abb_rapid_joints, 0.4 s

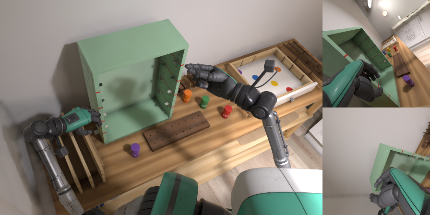R joints 51 -8 -41 102 48 -56 115, 399 261 597, -26 94 21, 83 32 -45, 9, tips 16 29 125, 15 64 125, 6 43 74, -10 40 66, -22 39 59. L joints -15 32 65 97 91 -97 -62, 282 541 281, 33 -21 -92, -79 47 -39, 25, tips 15 -27 124, 21 -67 125, 4 -67 125, -13 -67 122, -28 -70 109. Torso joints 379. Base. Camera -131 236 1126, 57 10 -81, 30 -95 10
T_ROB_R: MoveAbsJ [51.2,-7.8,-41.0,102.4,47.7,-55.6,115.4], vmax, fine, tool0;
T_ROB_R: g_MoveTo 9.5;
T_ROB_R: Set_thumb [15.5,29.2,124.6];
T_ROB_R: Set_index [15.2,64.1,125.3];
T_ROB_R: Set_middle [6.1,43.1,73.8];
T_ROB_R: Set_ring [-10.1,40.4,65.7];
T_ROB_R: Set_little [-21.5,39.0,59.4];
T_ROB_L: MoveAbsJ [-14.5,31.8,65.1,97.4,90.9,-97.3,-62.2], vmax, fine, tool0;
T_ROB_L: g_MoveTo 25.5;
T_ROB_L: Set_thumb [15.0,-26.6,124.1];
T_ROB_L: Set_index [21.0,-66.9,125.2];
T_ROB_L: Set_middle [3.8,-67.3,125.1];
T_ROB_L: Set_ring [-12.7,-67.3,121.7];
T_ROB_L: Set_little [-27.7,-69.6,109.1];
Set_torso [379.2];
Set_base [0.0,0.0,0.0];

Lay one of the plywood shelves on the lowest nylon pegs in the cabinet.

T_ROB_R: MoveAbsJ [51.2,-7.7,-40.9,102.4,47.8,-55.6,115.4], vmax, fine, tool0;
T_ROB_R: Set_thumb [15.5,29.5,123.8];
T_ROB_R: Set_index [15.1,63.6,125.3];
T_ROB_R: Set_middle [6.0,43.3,74.1];
T_ROB_R: Set_ring [-10.2,40.4,65.9];
T_ROB_R: Set_little [-21.2,39.0,59.4];
T_ROB_L: MoveAbsJ [-13.1,44.4,55.1,82.2,85.4,-98.8,-74.9], vmax, fine, tool0;
T_ROB_L: g_MoveTo 25.6;
T_ROB_L: Set_thumb [15.2,-26.5,124.1];
T_ROB_L: Set_middle [3.8,-66.7,125.5];
T_ROB_L: Set_ring [-12.7,-67.8,121.7];
T_ROB_L: Set_little [-27.6,-69.6,109.1];
